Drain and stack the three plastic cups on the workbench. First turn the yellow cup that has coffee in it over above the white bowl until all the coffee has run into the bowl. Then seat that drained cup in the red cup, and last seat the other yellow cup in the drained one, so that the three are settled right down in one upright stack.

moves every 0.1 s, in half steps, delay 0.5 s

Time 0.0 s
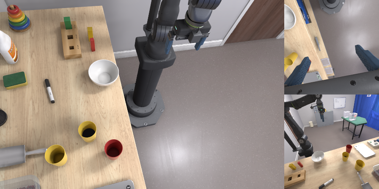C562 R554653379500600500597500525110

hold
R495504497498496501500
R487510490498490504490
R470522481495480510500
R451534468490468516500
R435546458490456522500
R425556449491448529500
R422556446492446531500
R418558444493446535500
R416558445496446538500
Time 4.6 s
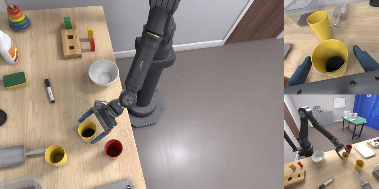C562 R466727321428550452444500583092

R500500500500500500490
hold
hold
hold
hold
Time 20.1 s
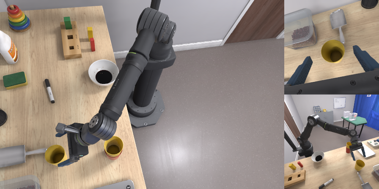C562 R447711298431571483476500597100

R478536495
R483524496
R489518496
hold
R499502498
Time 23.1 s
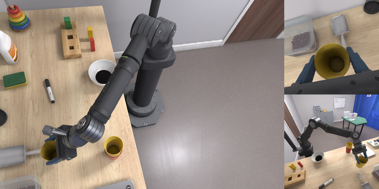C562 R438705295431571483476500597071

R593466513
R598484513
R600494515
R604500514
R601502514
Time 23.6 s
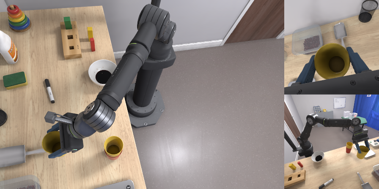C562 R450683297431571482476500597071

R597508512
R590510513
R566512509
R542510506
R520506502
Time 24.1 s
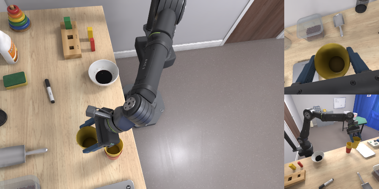C562 R477681301431570483476500597071

hold
hold
hold
R500508500
R500520500
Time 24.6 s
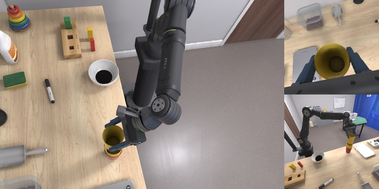C562 R493684303431571483476500597071

R500534500
R500544500
R500552500
R500552500
R500548500
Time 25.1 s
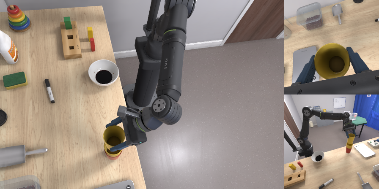C562 R493686303431571483476500597071

R500542500
R500530500
R500520500
R500514500
R500512500
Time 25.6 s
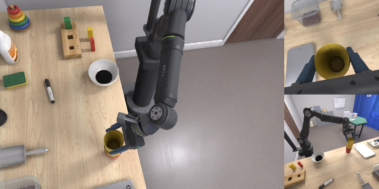C562 R493699303431571483476500597071

R498512501
R498512501
hold
hold
R500512500502500499522
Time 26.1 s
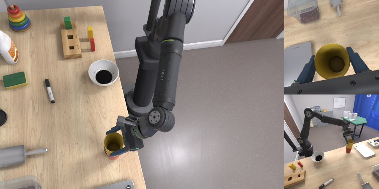C562 R493703303431570482476500597071

hold
hold
hold
hold
hold
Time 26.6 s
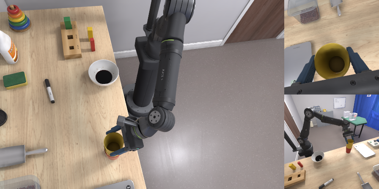C562 R493703303431570482476501597071

R503490500500500500517
R507472502
R521448506
R538426510
R556418513
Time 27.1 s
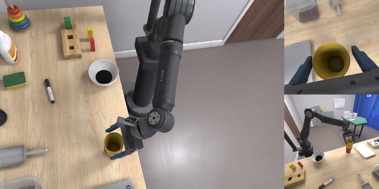C562 R493705303432571483476500597093

R568424518
R568438518
R551456514
R529478507
hold
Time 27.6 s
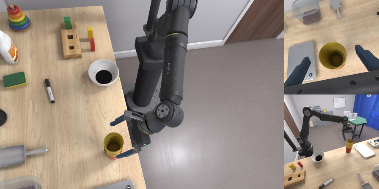C562 R501690305431571483476500597110

R502498499
hold
R500500500
hold
hold
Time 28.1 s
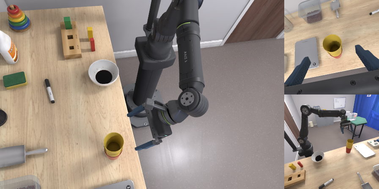C562 R512680308431571483476500597110

hold
hold
hold
hold
hold
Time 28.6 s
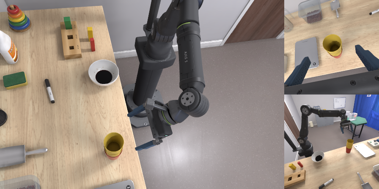C562 R512680308431571483476500597110

hold
hold
hold
hold
hold
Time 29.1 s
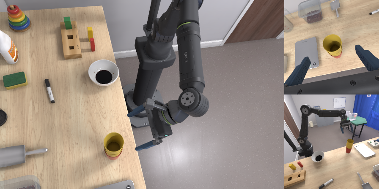C562 R512680308431571483476500597110

hold
hold
hold
hold
hold
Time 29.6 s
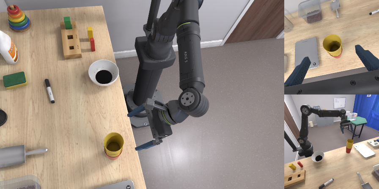C562 R512680308431571483476500597110

done
